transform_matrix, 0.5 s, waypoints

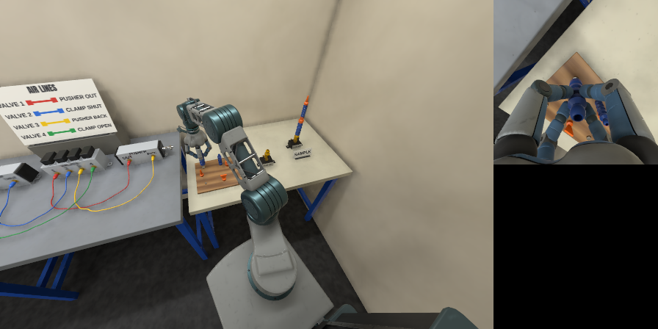R 686 19 115, 0 1 -100, -22 -98 -1, 24, tips 0 -19 157, 22 0 157, 0 23 157, -21 0 157. Base. Camera 8 123 742, 58 -34 -74, -50 -86 0
matrix: 0.976 -0.219 -0.001 0.686 -0.219 -0.976 0.006 0.019 -0.003 -0.006 -1.000 0.115; gripper: 0.024; thumb: 0.000 -0.019 0.157; index: 0.022 0.000 0.157; middle: 0.000 0.023 0.157; ring: -0.021 0.000 0.157
base: 0.000 0.000 0.000

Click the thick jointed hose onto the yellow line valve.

matrix: 0.976 -0.219 -0.003 0.681 -0.219 -0.976 0.006 0.010 -0.004 -0.005 -1.000 0.155; gripper: 0.009; thumb: 0.000 0.002 0.145; index: -0.007 0.000 0.138; middle: 0.000 -0.009 0.138; ring: 0.010 0.000 0.138
base: 0.001 0.000 0.000
